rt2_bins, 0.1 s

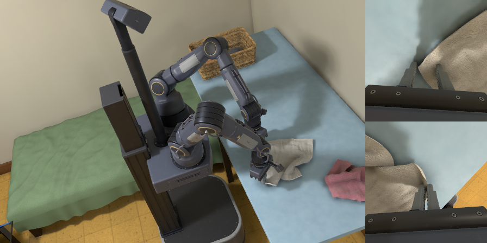R 318 -364 839, 0 1 -100, -79 -62 0, 5. L 376 -153 814, 1 -3 -100, 50 -87 3, 38. Base. Camera 19 -1312 2201, 4 73 -68, 94 -25 -22

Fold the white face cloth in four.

0 128 128 128 128 128 128 245 129 127 128 128 128 128 183 128 128 128
